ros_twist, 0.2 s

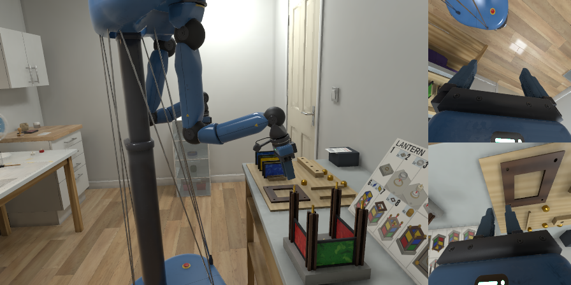R 360 -444 131, 24 -7 -97, 30 95 0, 26. L 271 244 148, 0 0 -100, 0 100 0, 94. Base. Camera -248 -1283 512, 34 91 -24, 93 -36 -5

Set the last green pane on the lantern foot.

right_twist: {linear: {x: 0.073, y: 0.224, z: -0.003}, angular: {x: -0.01, y: 0.01, z: -0.03}}
right_gripper: {position: 0.026}
left_twist: {linear: {x: 0.000, y: 0.000, z: 0.000}, angular: {x: 0.00, y: 0.00, z: 0.00}}
left_gripper: {position: 0.094}
cmd_vel: {linear: {x: 0.000, y: 0.000}, angular: {z: 0.00}}
